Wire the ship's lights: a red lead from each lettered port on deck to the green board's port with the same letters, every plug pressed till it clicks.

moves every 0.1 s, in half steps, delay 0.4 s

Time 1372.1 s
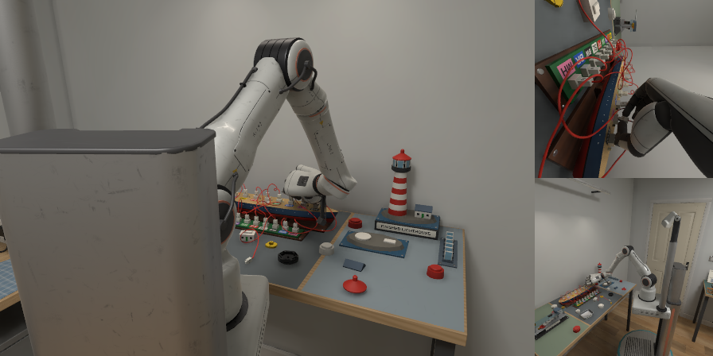C517 R529613561522558578411480540004t526548655i525584656m509563604r486557594l469557583e507498447

Ri500499500
Ri500499500
hold
hold
hold
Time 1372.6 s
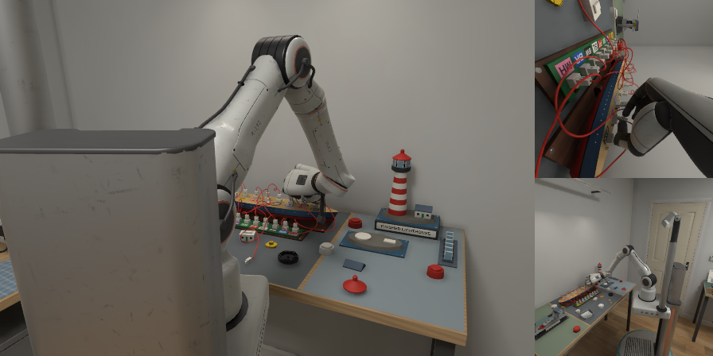C517 R529612561524558578410482540003t525549655i525585657m509562605r486557594l469555585e506497446

R498498498
hold
hold
hold
hold
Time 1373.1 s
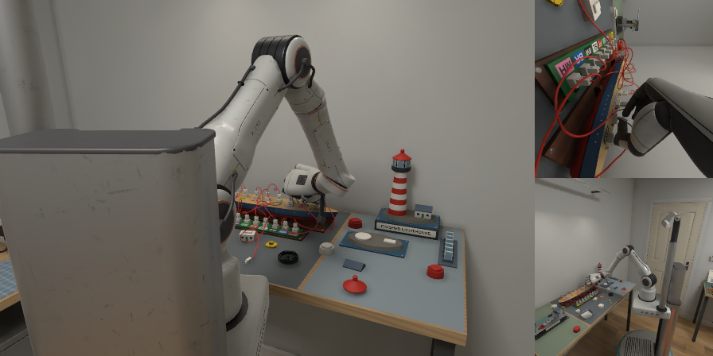C517 R529612561524558578410482541003t525549655i525584657m509562605r486557594l469555585e506497446

hold
hold
hold
hold
hold
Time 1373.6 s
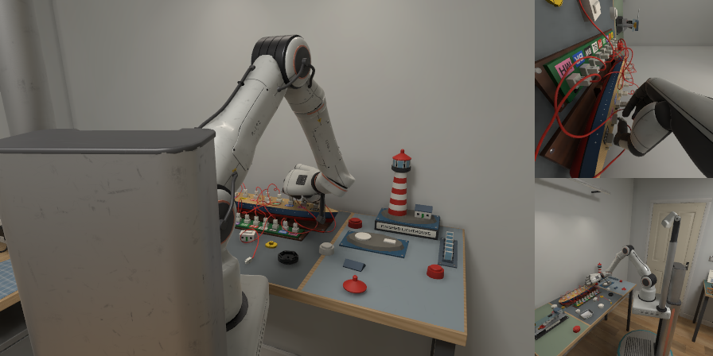C517 R529612561524558578410482541002t525549655i525584657m509562605r486557594l469555585e506497446

hold
Rt499501500i500498500
Rt500505500i501495500
Rt500505500i501495500
Rt500504500i501494500
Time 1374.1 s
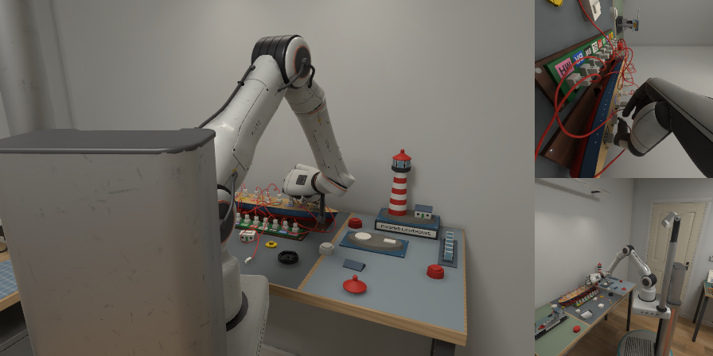C517 R529612561524558578410482541002t525549655i525584657m509562605r486557594l469555585e506497446

Rt500501499i500498499
Rt500504497i500495497m500500498r500500498l501501498
Rt500507497i501492496m500499495r500500496l501501496
Rt501507497r500500496
Rm500500495r500500496l501501496
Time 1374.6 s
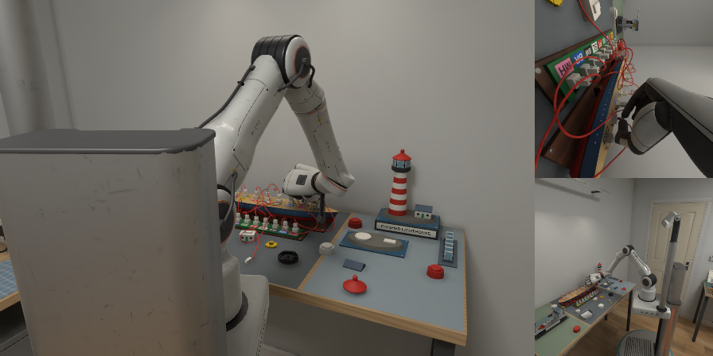C517 R528612561524558578410482541000t525553656i526581658m509562605r486557594l469555585e506497446

Rm500500495r500500496l501501497
Rm500500496r500500496l501501497
Rm500500496r500501496l500501497
Rm500500496r500501496l500501497
Rm500500496r500501496l500501497
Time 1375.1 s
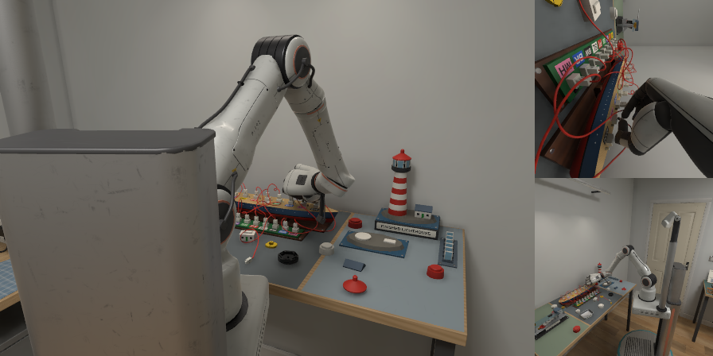C517 R528612561524558578410482541000t525552655i526580658m509561599r486557589l470557580e506497446

R500494498m500501497r499501496l500501497
R502490498
R502480498t500505497i501495497m500502498r499502498l500501498
R504472496t500504498i501497498m500502500l501500500
R502462494m500501502r500501501l501499502
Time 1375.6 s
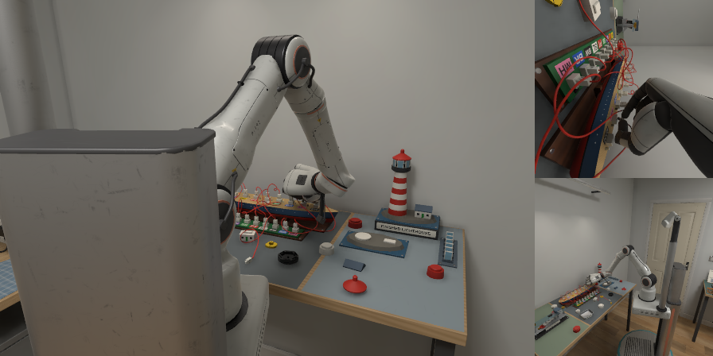C517 R528612561524558578410482541000t525552655i526580658m510561592r486558583l470558575e506497446

R499456490502500498500m500500503r500500503
R500444476502502498500m500499503l501499503
R501436456496504502500
R504444425485504509500m500500502r500500501
R508468399473506516500i500496498m500500501
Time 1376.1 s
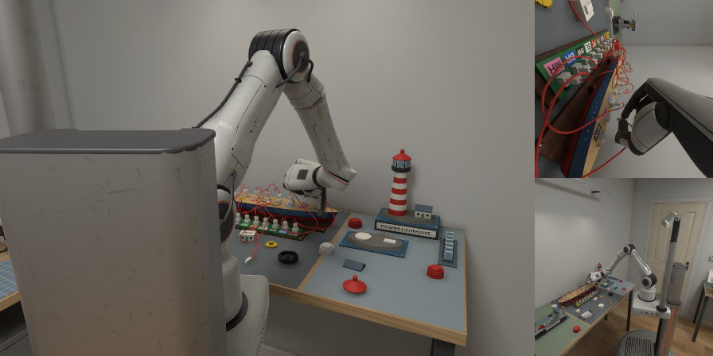C517 R529607561524558578410482541000t525553655i526578657m510564591r486560581l469559573e505494444

R511488387464510521500t500505498m500500499r500500499l500500499
R511504385458514523500i501495498m500501497r500501497l500501498
R511516389456516522500t501506497i501495497m500501496l500501497
R510524391453518520500t501507497i501494497r499501497
R510532393451520518500
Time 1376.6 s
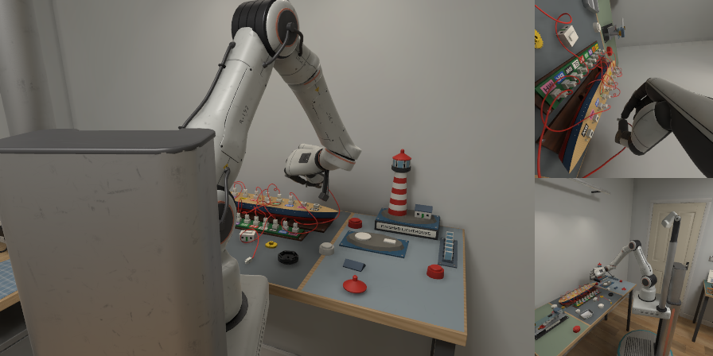C517 R530594545523566571413481545000t525553655i526578657m510563594r486559584l470558576e498482429

R510540393451520516500m500500499
R510546399451522516500r500501499
R508552401451524514500
R511562405451524514500
R509568409455522514500
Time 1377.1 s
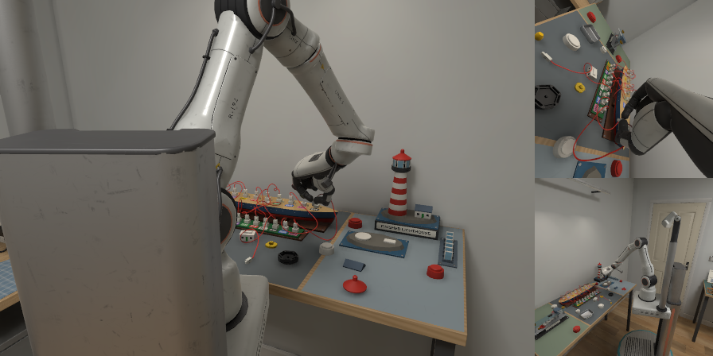C517 R532600512515592537425487564000t524553655i526578657m510564590r485560580l469559573e493475417

R508568425461518511500
R505568439469516510500
R503558462479510508500
R502546478488504505500
R501526490494502502500
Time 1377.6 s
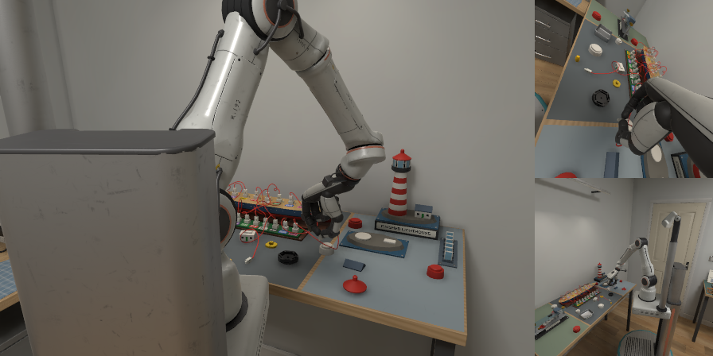C517 R534615484504600494440507580000t524554655i526578657m510564589r486561580l469559573e498477418

Rt501506497l500500499
R498500500i501495497
Rt501504498i501497498l501500500
Rm499500502r500499502l501499502
Rm499499504r500499503l501499503
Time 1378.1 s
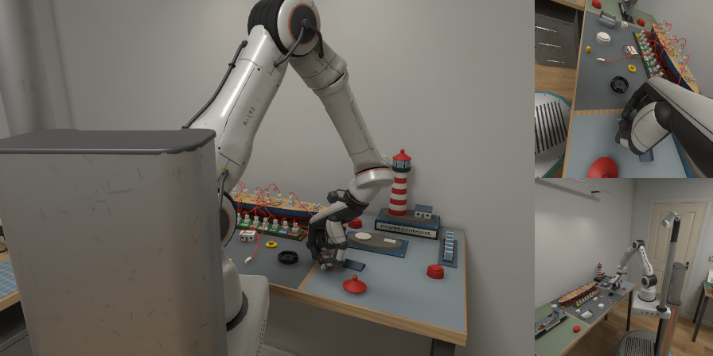C517 R534629473494597477446517583000t524554655i526578657m510564589r486561580l469559573e507483423

R500502498496500504500r500499503l501499503
R500510500491502519500
R502514502488504527500
R502514500492504525500m500500501r500500501l501500501
R498510500498504520500t500505498i500496498r500500499l501500500
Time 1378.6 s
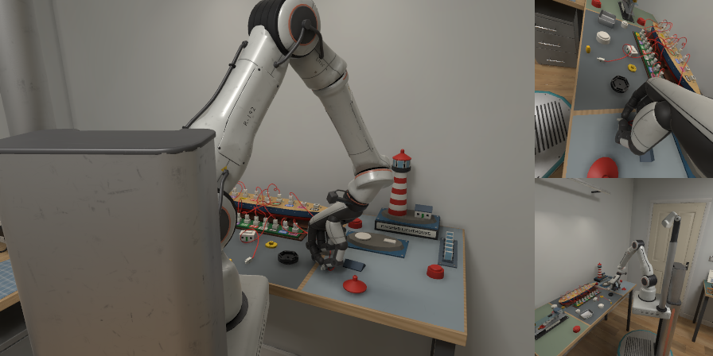C517 R534629473495597476446517583000t524554655i527578657m509563591r486560581l469558574e507483423

R498508500505502514500i500495498m500501499l500501499
R496506502509500507500t500506498m500501497r500501497l500501498
R496506500i501493497m500501497l500501498
Rt500507498m500500497r500501498l500501498
Rr499501498
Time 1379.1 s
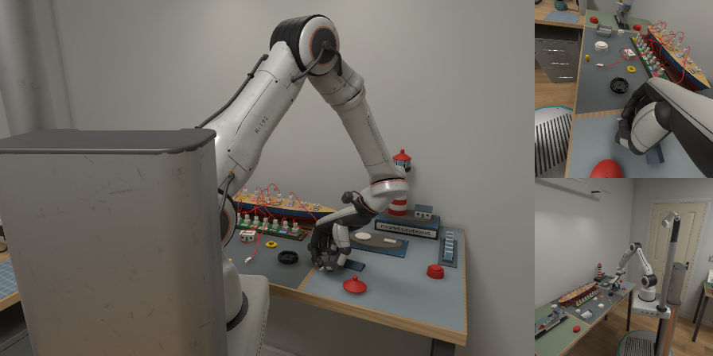C517 R534632473475592470446512583000t525554654i526578657m509563594r486560584l469558576e517492428

Rm500500499
hold
hold
hold
hold
hold
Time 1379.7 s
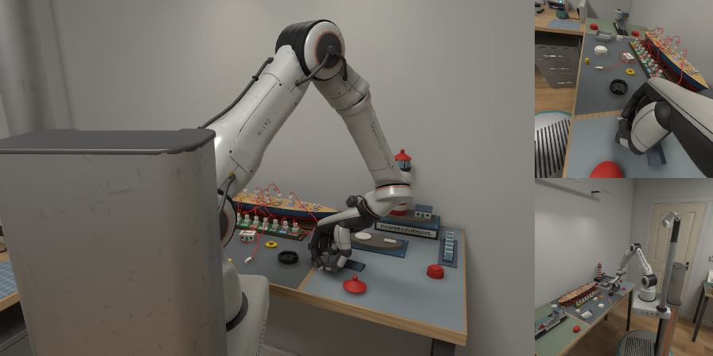C517 R533632474472592474445507583000t525554654i526579657m509564589r485561580l468560572e518493428

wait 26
R498502498i501493497
R498500498t500502499i501498498m500500503r500498503l501498503
Rt500496500i500504499m500499506r501495507l502496506
Rt500493500i499507499m500499514r501497512l501497510
Ri499507500m500499512
R500498500500500502500r500500506l501500505
R500500500495498514500m500500503
R502502498488496529500
R504504498487494535500l500500501
R504504498487494533500
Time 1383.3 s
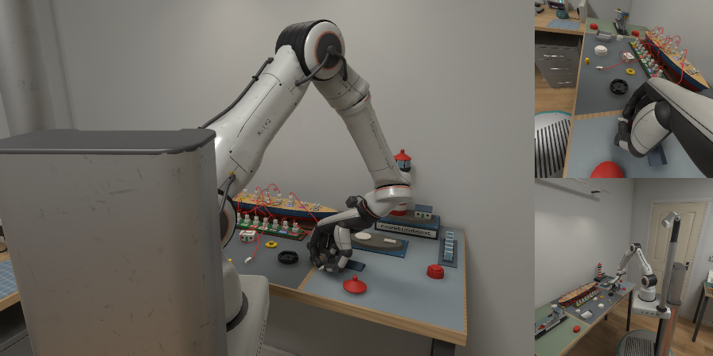C517 R533632474472592474445507583005t525548655i525585656m509562602r486557591l469556582e518493428

R500504498492496521500
hold
hold
hold
Rr499500501
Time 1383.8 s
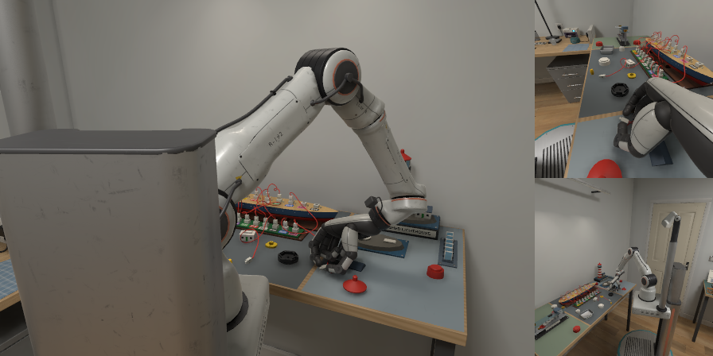C517 R533632473453581465441501581006t525547654i525587657m509562605r486557594l470555585e528506433

hold
R496500498498504500500l501500500
R498500500498512500500r500501500
R502500500498520502500
R502500500500524502500
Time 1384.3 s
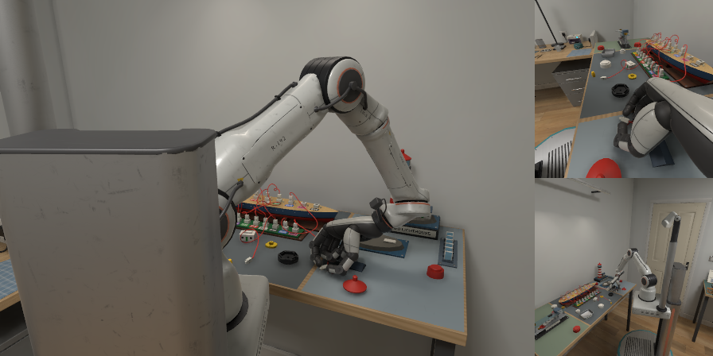C517 R533632473451579464441499580006t525547655i525587657m509562605r486557594l470555585e529508434

R502502500500522500500
R500504500498512500500
hold
hold
hold
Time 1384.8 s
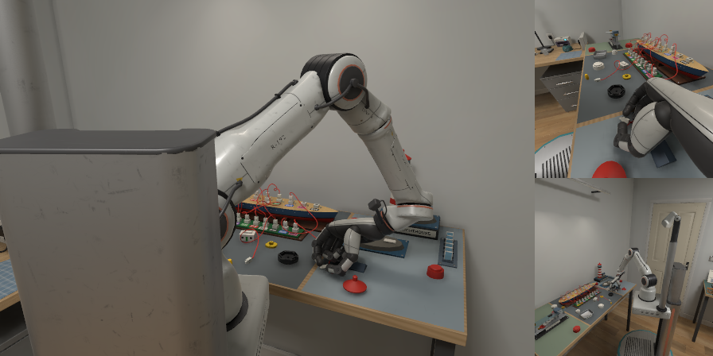C517 R533632474446579471451499587006t525547654i525587657m509562605r486557594l470556585e530506431

R498496498502504496500
R498490498505508488500r501500500
R500490498507510481500
R502494500508512479500
R504496502510512477500r499500500
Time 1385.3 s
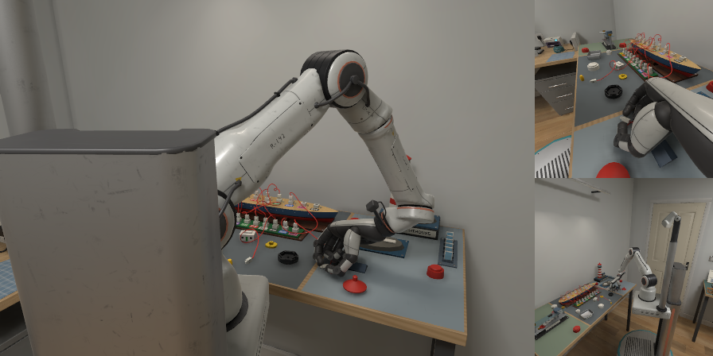C517 R533632475445579473456499590006t525547655i525587657m509562605r486557594l470556585e530505430

R504496502510510477500
R500498500505506486500
R498504498
hold
hold
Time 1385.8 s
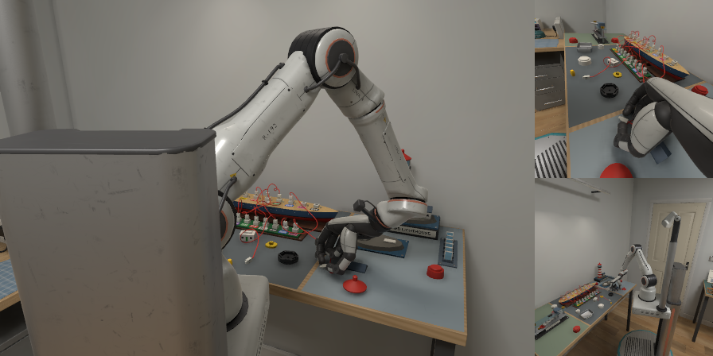C517 R535632475458589484464500593006t525547655i525587657m509562605r486557594l470556585e523495425

R500498500
hold
hold
hold
hold
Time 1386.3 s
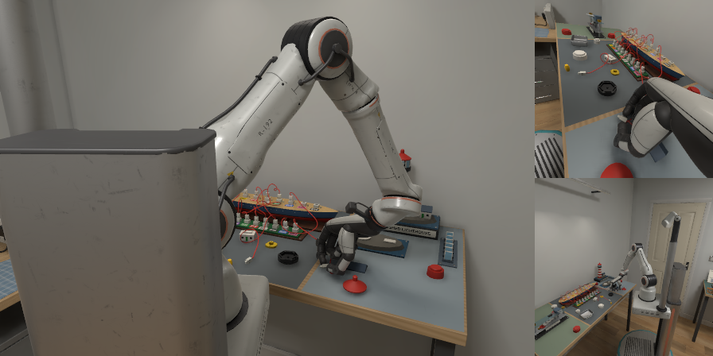C517 R535632476463592487467500594006t525547655i525587657m509562605r486557594l470556585e520492423

R496500500
hold
hold
hold
hold
